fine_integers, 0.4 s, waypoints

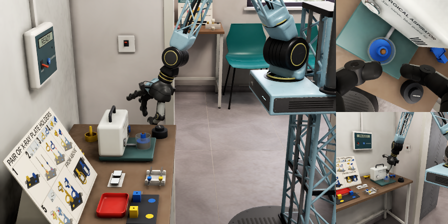R 625 81 144, 41 -9 -91, 41 -87 27, 25, tips 0 -26 158, 30 125 156, 0 22 159, -30 125 157. Base. Camera 619 1759 787, -4 -94 -35, -100 5 -1
62470,8062,14379,28067,7026,5701,2473,0,-2616,15788,3034,12513,15640,0,2187,15945,-3034,12462,15703,0,0,0

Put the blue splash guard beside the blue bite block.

63789,9073,11984,29344,56,7479,2437,0,-2466,15763,3034,12457,15733,0,2296,16008,-3034,12433,15681,-41,0,4
